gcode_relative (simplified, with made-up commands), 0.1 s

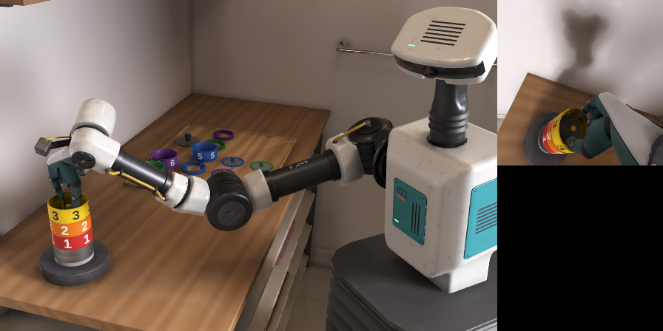R 645 -445 979, -1 0 -100, 39 -92 0, 26, tips 16 19 124, 14 76 126, 7 43 74, -10 40 66, -21 39 59. Base. Camera 784 639 1543, -42 -80 -42, -89 45 4

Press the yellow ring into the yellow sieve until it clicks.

G91 G1 X-1.5 Y-1.1 Z5.3 A0.0 B0.0 C0.0 S28.8
M100 (thumb) 0.2 -3.1 0.0
M100 (index) 0.7 2.6 0.0
